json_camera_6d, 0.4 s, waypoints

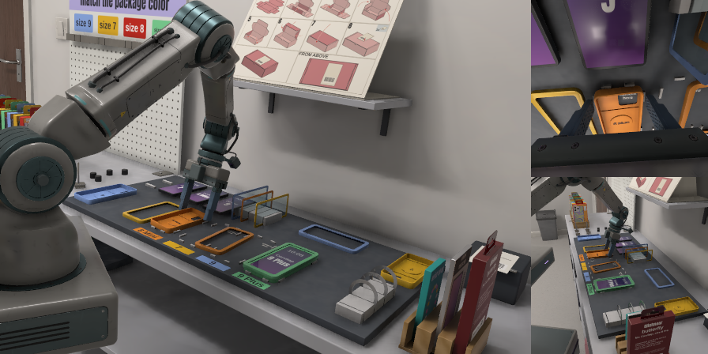R -174 85 1241, -28 96 1, 79 24 -56, 77. Base. Camera 1223, 9 -96 -26
{"arm": {"position": [-0.174, 0.085, 1.241], "rotation": [0.543, 0.150, 0.826, 0.792, 0.235, -0.563], "gripper": 0.077}, "base": [0.000, 0.000, 0.000]}

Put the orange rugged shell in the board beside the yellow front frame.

{"arm": {"position": [-0.184, 0.088, 1.229], "rotation": [0.568, 0.059, 0.821, 0.793, 0.230, -0.565], "gripper": 0.079}, "base": [0.000, 0.000, 0.000]}
